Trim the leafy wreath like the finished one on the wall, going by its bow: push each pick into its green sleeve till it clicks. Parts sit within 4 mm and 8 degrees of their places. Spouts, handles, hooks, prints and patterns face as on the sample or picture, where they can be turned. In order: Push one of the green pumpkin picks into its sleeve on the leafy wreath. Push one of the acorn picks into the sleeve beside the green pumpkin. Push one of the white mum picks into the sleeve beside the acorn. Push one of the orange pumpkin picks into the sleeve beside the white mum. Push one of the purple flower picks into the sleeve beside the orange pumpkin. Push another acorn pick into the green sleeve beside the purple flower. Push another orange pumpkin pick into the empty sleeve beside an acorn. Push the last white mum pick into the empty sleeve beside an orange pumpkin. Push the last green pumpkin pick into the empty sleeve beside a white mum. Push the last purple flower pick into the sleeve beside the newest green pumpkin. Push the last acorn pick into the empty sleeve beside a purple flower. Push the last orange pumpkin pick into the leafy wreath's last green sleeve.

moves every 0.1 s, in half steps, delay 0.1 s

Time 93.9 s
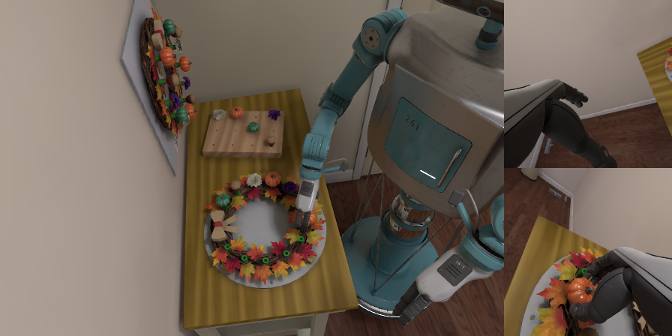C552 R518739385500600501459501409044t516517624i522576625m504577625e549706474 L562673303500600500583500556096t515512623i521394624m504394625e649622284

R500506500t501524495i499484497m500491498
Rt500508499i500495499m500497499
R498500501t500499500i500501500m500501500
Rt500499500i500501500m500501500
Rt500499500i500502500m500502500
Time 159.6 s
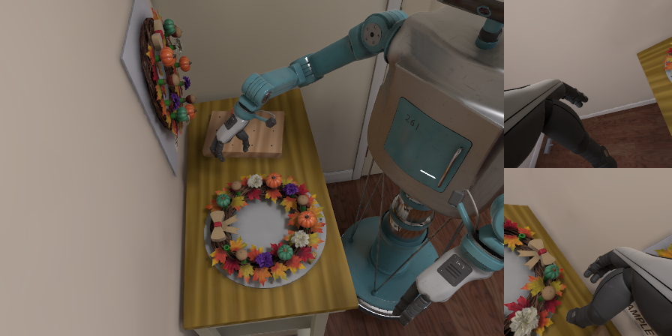C552 R464707428499600500406499466061t515509625i521585626m504585625e527686492 L562673303500600500583500556096t515512623i521394624m504394625e649622284

R492510610502534499500
R490516611502532499500
R492520610500532500500
R492524610500532500500
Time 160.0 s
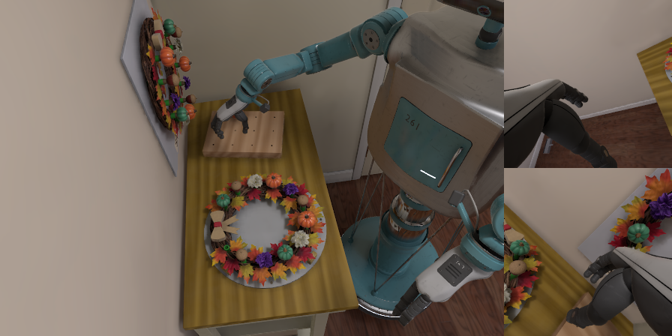C552 R463709451499600500401499489061t515509625i521585626m504585625e536684504 L562673303500600500583500556096t515512623i521394624m504394625e649622284

R494530609502532499500
R493534607502530499500
R492538605502528499500
R493542602500526500500
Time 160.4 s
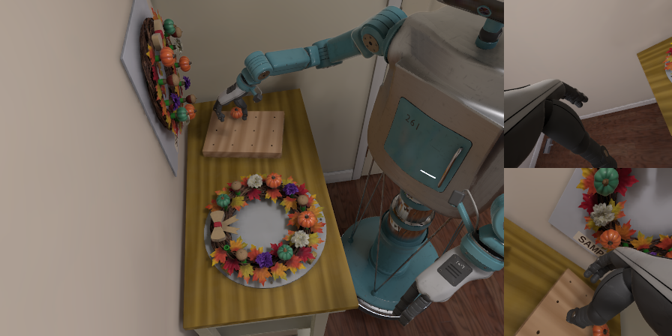C552 R462715474500600500401500512061t515509625i521585626m504585625e546685509 L562673303500600500583500556096t515512623i521394624m504394625e649622284

R493546602500526500500e531504510
R493550600501524502500e525502509
R494552597503520501500
R495552590502518499500
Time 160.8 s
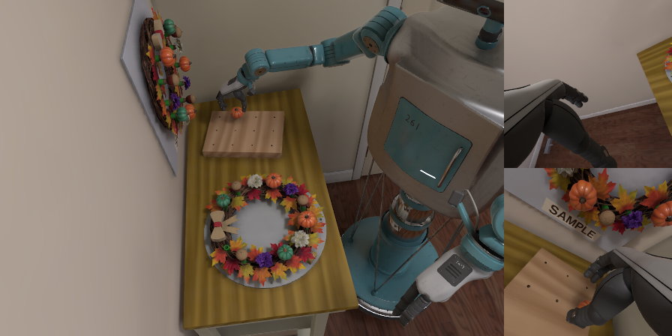C552 R460724495500600499404500530061t515509625i521585626m504585625e553686511 L562673303500600500583500556096t515512623i521394624m504394625e649622284

R495542574500514500500
R497532552501508502500
R498518526501504502500
hold
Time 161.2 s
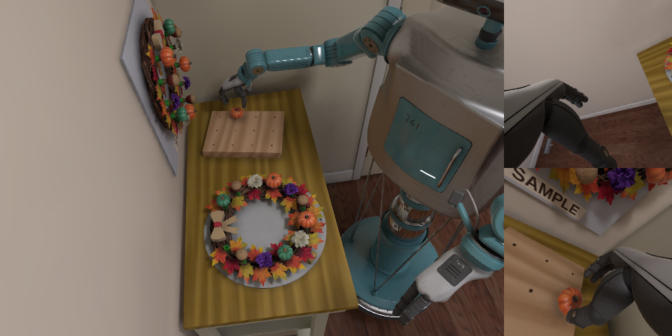C552 R459733511500600499408500539061t515509625i521585626m504585625e555687511 L562673303500600500583500556096t515512623i521394624m504394625e649622284

R498500501
hold
hold
R501516497
R501534497
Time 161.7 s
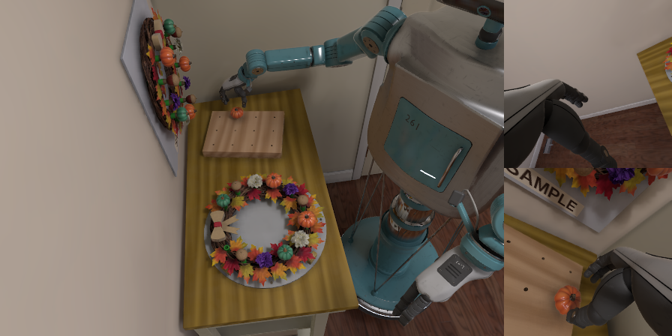C552 R459734512500600500408500539061t515509625i521585626m504585625e555687511 L562673303500600500583500556096t515512623i521394624m504394625e649622284

R499544498
R499542498t500504500i500498500m500497500
R500534500t500506500i500493500m500495500
R502522499t500506500i500496500m500495500
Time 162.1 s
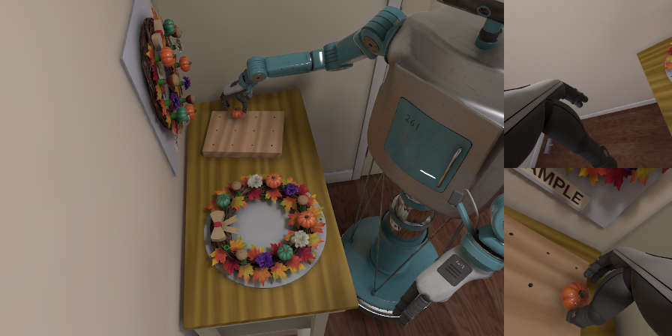C552 R459742512500600500408500539061t515509625i521584626m504585625e555689509 L562673303500600500583500556096t515512623i521394624m504394625e649622284

R500510500t500505500i500496500m500495500
R500504500t500504500i500496500m500495500
Rt500501500i500497500m500499500
Rt500512498i499492498m500497499
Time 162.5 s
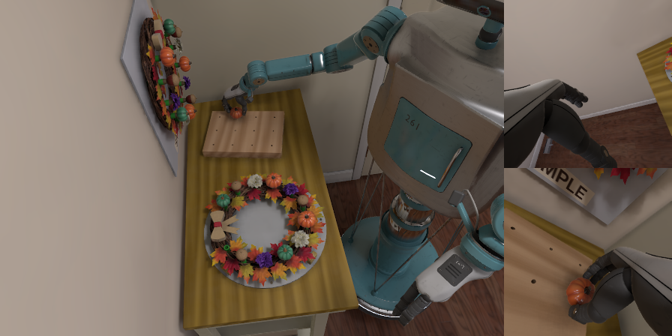C552 R459745512500600500408500539048t515515625i521579626m504578625e555690508 L562673303500600500583500556096t515512623i521394624m504394625e649622284

Rt501522495i499487497m500494498
Ri499487497
Rt502519497i500487498m500492499
R500490500t501514498i500489499m500494500
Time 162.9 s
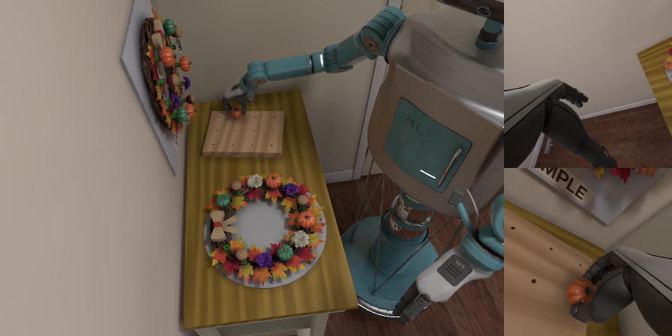C552 R459745512500600500408500539044t515518624i521576625m504577625e555690508 L562673303500600500583500556096t515512623i521394624m504394625e649622284

R500470500t501513498i500491499
R499442498500498500500t501511498i499493499m501496499
R499412494500494500500t501508499i500495499m501497499
R499400478500488500500t500506499i500496499m500498499
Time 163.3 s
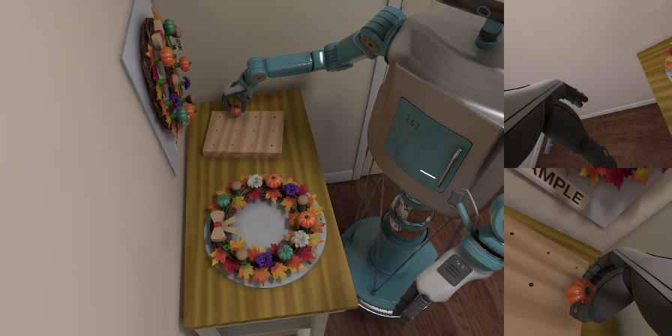C552 R459739511500600500408500539045t515517624i521576625m504577626e555689509 L562673303500600500583500556096t515512623i521394624m504394625e649622284

R500404454500482500500t500505500i500497500
R499428428499480498500e481476515
R497458403499476498500t500507500i499496500
R498484389500474500500t500508499
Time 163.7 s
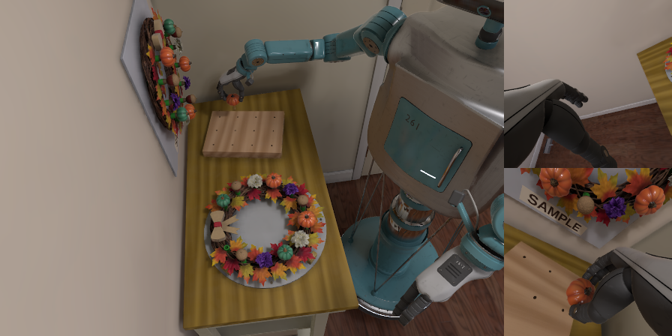C552 R459720503499600500404499529046t515516624i521576626m504577625e553683514 L562673303500600500583500556096t515512623i521394624m504394625e649622284

R498496385500472500500
R498500385500472500500t500507499
R498500385499470498500t500506499i500496499
R498500385499468498500
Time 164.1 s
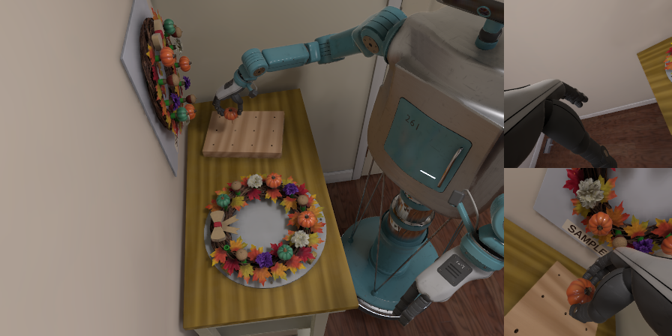C552 R458718479500600501400500509046t515516624i521577626m504577625e546683511 L562673303500600500583500556096t515512623i521394624m504394625e649622284

R498500385498468501500
R497500383498466501500t501508499i500495500
R499500382498466501500t501509499m501497500
R498498385498466501500
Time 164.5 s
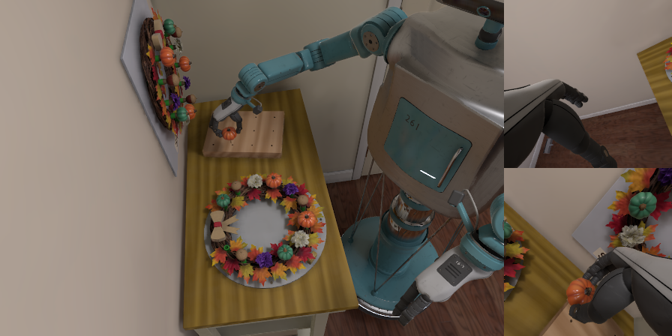C552 R458718455500600501401500486046t515516624i521576625m504577625e537684505 L562673303500600500583500556096t515512623i521394624m504394625e649622284

R498500385497466499500t500509499i500494499
R498500385499466498500t500508499i500495499
R500500384500466500500t500507499m500497499
R498498385498468501500t500506499i499496499
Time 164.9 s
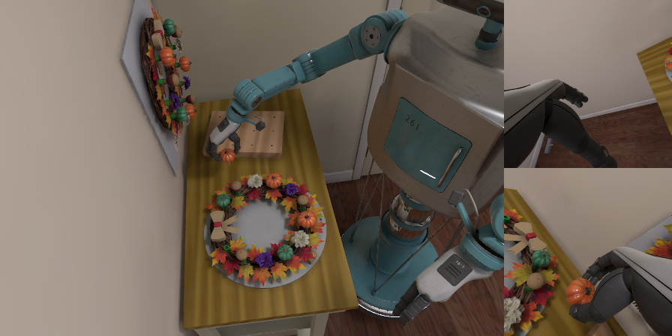C552 R457718431500600500407500463045t515516624i522576626m504577625e527686493 L562673303500600500583500556096t515512623i521394624m504394625e649622284

R498498385498468501500
R498500385498470501500
R498500385498472501500t501509499
R498500385500474500500t501510499i500495500
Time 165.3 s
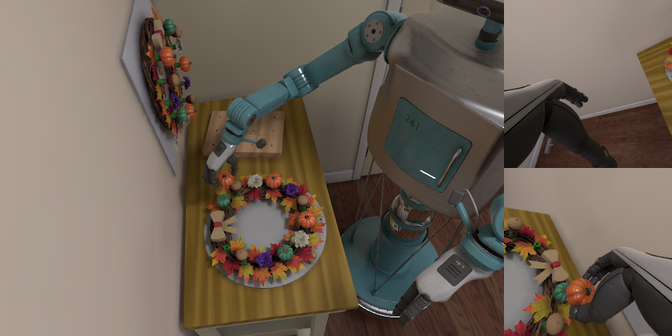C552 R457718407500600500418500443046t515516624i521576625m504577625e520688476 L562673303500600500583500556096t515512623i521394624m504394625e649622284

R500498384500474500500t501511499
R499500386498476501500t501510499m500497499
R499500386498480501500t501509499i500494499
R499504402498484501500t500508499
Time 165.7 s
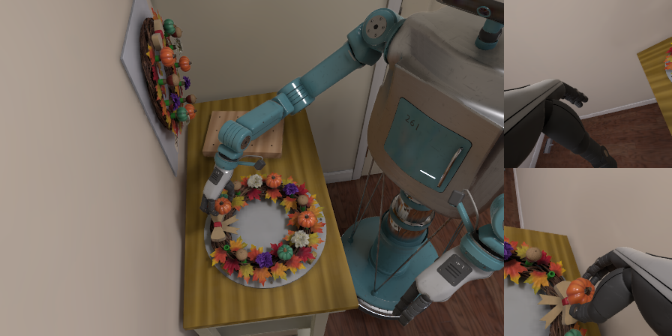C552 R456718383500600500430500429045t515517624i521577626m504577625e515685457 L562673303500600500583500556096t515512623i521394624m504394625e649622284

R500508425498488501500t500507499i500495499
R499512457500494500500m500497500
R499506482
Rt500508499
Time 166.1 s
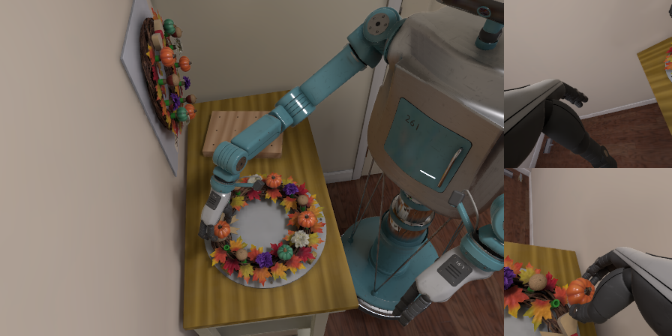C552 R456719367500600500437500423045t515516624i522576625m504577625e514681443 L562673303500600500583500556096t515512623i521394624m504394625e649622284

hold
hold
hold
R500522500t501507499
R500542500
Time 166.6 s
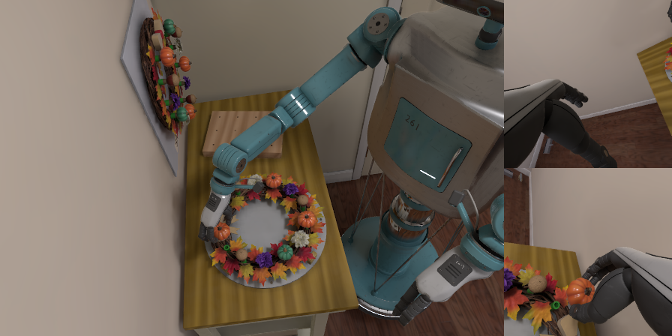C552 R456720366500600500437500423045t515516624i522576625m504577625e514681442 L562673303500600500583500556096t515512623i521394624m504394625e649622284

R500558500
R499560498t500510499i499495499
R500558500t501517498i499490499m500494499
R500550500t501525495i499485497m500492498
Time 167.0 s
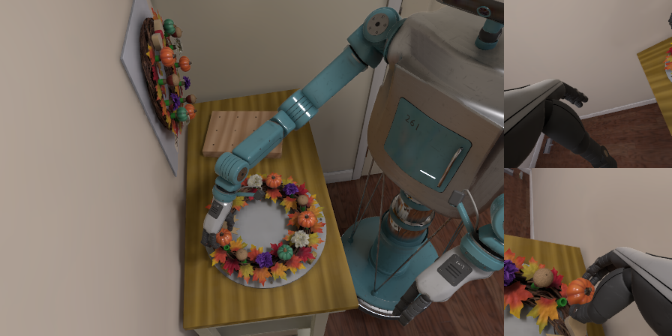C552 R456730366500600500437500423045t516516624i521576625m504577625e516684441 L562673303500600500583500556096t515512623i521394624m504394625e649622284

R500538500t502530492i499481496m500489497
R500528500t502530492i499480496
R501524502t502531491i499479495m501488496
R503526505502500499500m501488497
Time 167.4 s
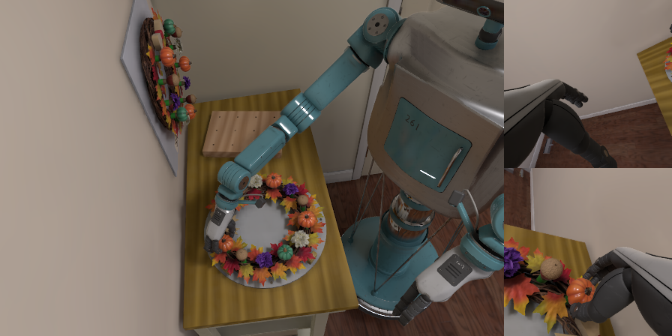C552 R456739366500600500437500423043t515518624i521576625m503576625e517685439 L562673303500600500583500556096t515512623i521394624m504394625e649622284

R505530509
R505534509504500495500
R506536510
hold
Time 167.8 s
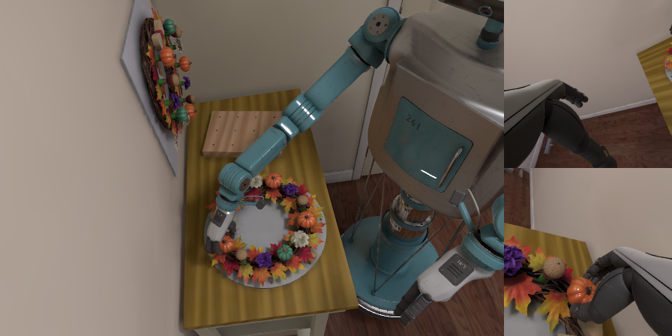C552 R456740366500600500437500423043t515518624i521575625m504576625e517685439 L563673303500600500583500556096t515512623i521394624m504394625e649622284

hold
R503516505502500499500
R501498502500500500500
R500492500
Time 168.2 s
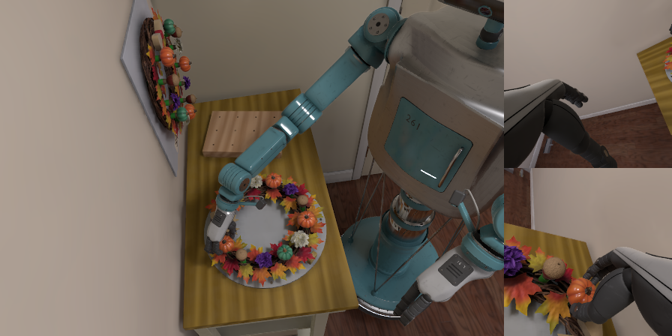C552 R456739366500600500437500423043t515518624i521575625m504576625e517685439 L562673303500600500583500556096t515512623i521394624m504394625e649622284

R500490500
R500490500
hold
hold
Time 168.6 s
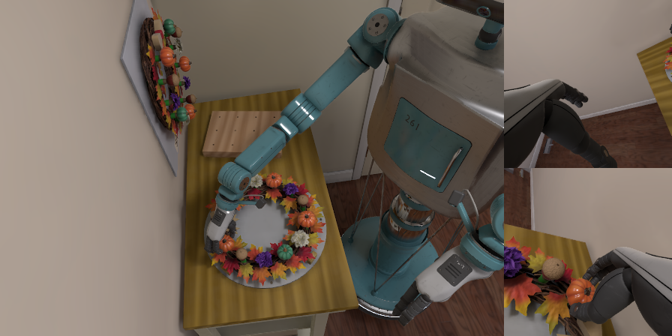C552 R456738366500600500437500423043t515518624i521575625m504576625e517685439 L562673303500600500583500556096t515512623i521394624m504394625e649622284

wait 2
R500500500
R500504500t502524495i500485497m501492498
R500506500t500508499i500495499m500497499
Rt500499500i500501500m500501500
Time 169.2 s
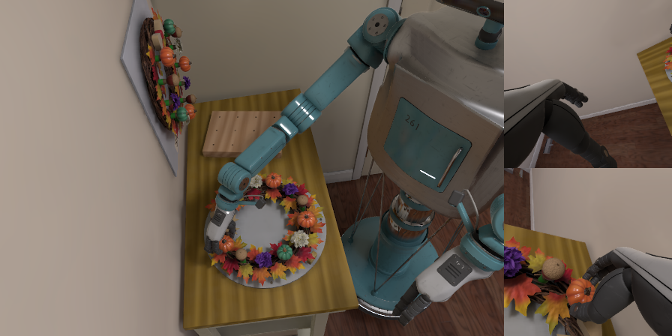C552 R456739366500600500437500423043t516517624i521575625m504576625e517685439 L562673303500600500583500556096t515512623i521394624m504394625e649622284

Rt500499500
Rt500499500i499502500m500502500
Rt500498500i500502500m500502500
Rt500497500i500503500m500503500
hold
R500498500t500497500i500503500m500503500
R500482500
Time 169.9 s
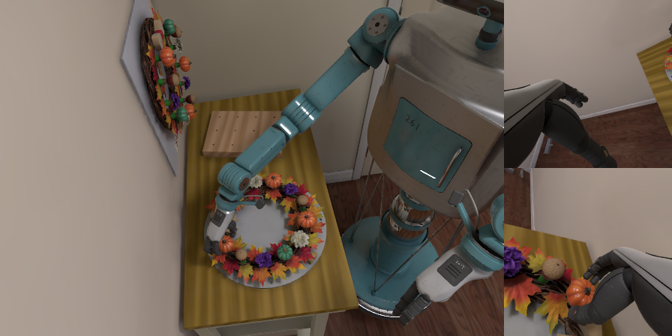C552 R456739366500600500437500423053t515513624i521580626m503580625e517685439 L562673303500600500583500556096t515512623i521394624m504394625e649622284

R501462502t500499500
R505438504m501500500
R512420509t500498500i500503500m501502500
R528416521t500492500i500508500m500508500
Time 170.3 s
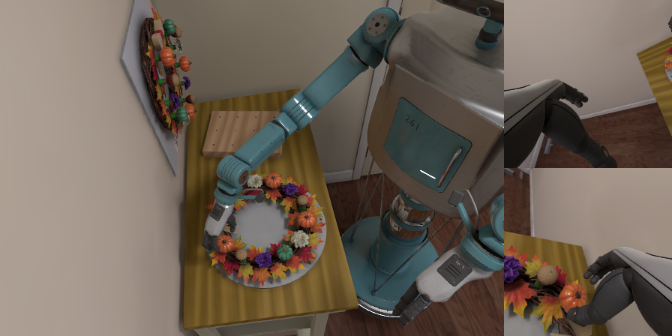C552 R456730367500600500437500423056t515511624i521581625m504582625e516684441 L562673303500600500583500556096t515512623i521394624m504394625e649622284

R543424536t500491500i500510500m500510500
R558436548
R566444553
R567452554
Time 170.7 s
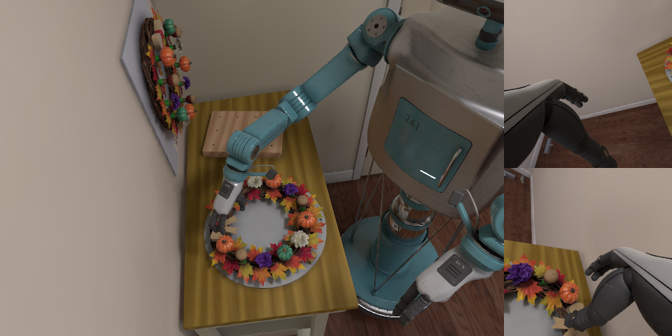C552 R466714374499600500437499423074t515503624i521591626m504591625e516686451 L562673303500600500583500556096t515512623i521394624m504394625e649622284

R562456550e504504557
R550466541
R537476530
R520488516
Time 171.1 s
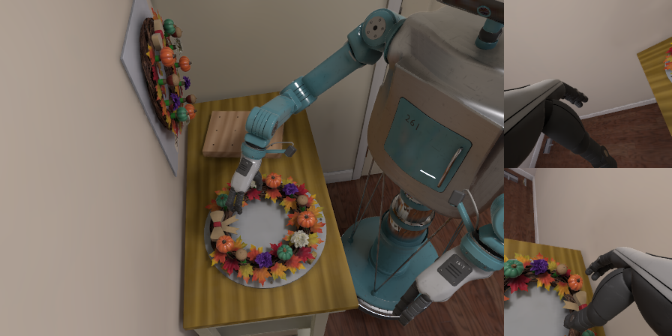C552 R478706383499600500437499423075t515502624i521592626m504592625e517688463 L562673303500600500583500556096t515512623i521394624m504394625e649622284

hold
hold
hold
hold
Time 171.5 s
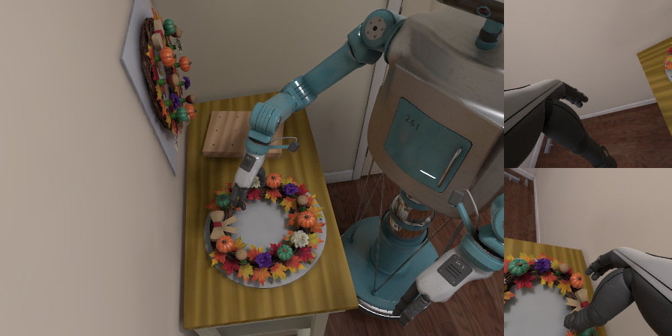C552 R479705385500600500437500423075t515502624i521592626m504592625e518688465 L562673303500600500583500556096t515512623i521394624m504394625e649622284

hold
hold
hold
hold
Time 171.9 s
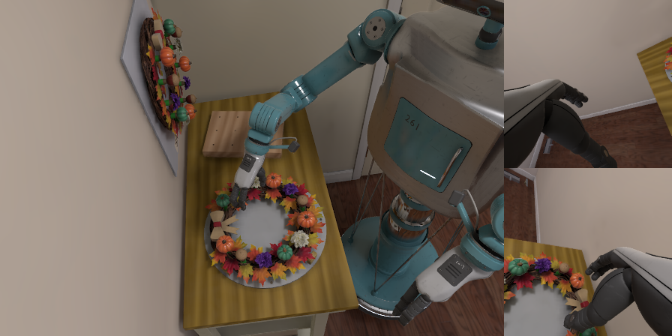C552 R479705385500600500437500423075t515502624i521592626m504592625e518688464 L562673303500600500583500556096t515512623i521394624m504394625e649622284

hold
hold
hold
hold
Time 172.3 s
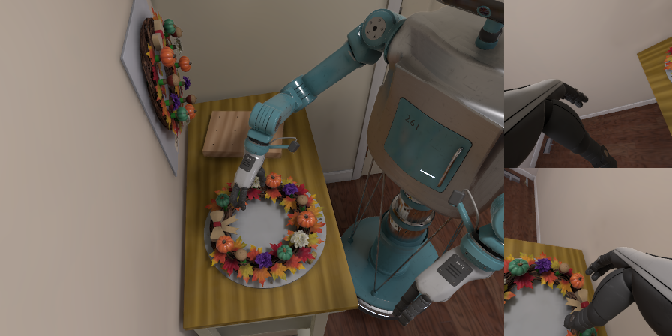C552 R479705385500600500437500423075t515502624i521592626m504592625e518688464 L562673303500600500583500556096t515512623i521394624m504394625e649622284

done
